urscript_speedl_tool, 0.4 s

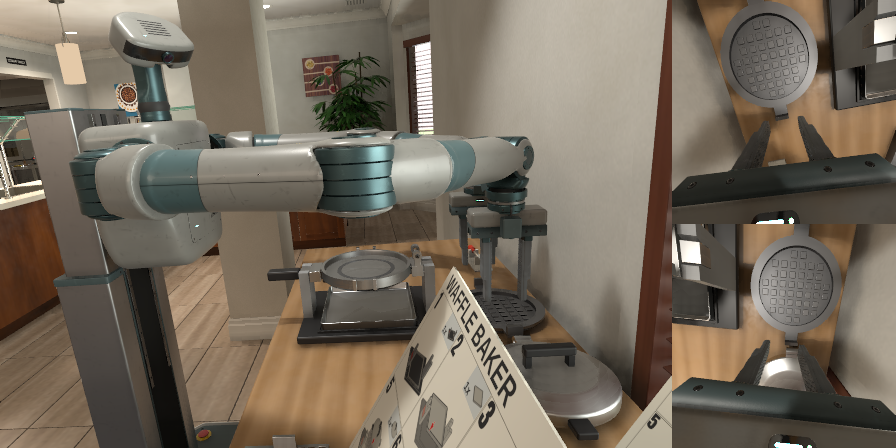R 290 356 750, -1 100 1, 99 1 -13, 52. L 316 370 984, 0 100 0, -99 0 12, 52. Base. Camera 1217, -2 25 97, 100 9 0

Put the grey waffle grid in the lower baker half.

speedl(in_tool([-0.013, 0.024, 0.023, 0.01, -0.01, -0.08]), a=5) # right
rq_move(152) # right
speedl(in_tool([0.002, -0.006, 0.007, 0.00, -0.02, -0.08]), a=5) # left
rq_move(151) # left
set_base([0.000, 0.000, 0.000])
